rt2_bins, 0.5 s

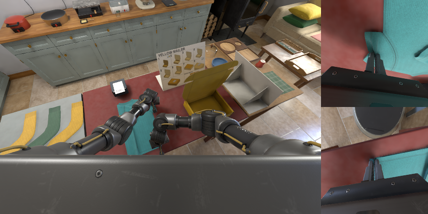R 294 7 14, 0 0 -100, -38 92 0, 5. L 603 62 16, 26 0 -97, -4 100 -1, 5. Base. Head 0 60. Camera 115 -1 824, 50 0 -87, 0 -100 0

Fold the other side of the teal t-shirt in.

0 128 128 128 128 128 128 241 128 128 129 128 128 128 240 128 128 128 128 128
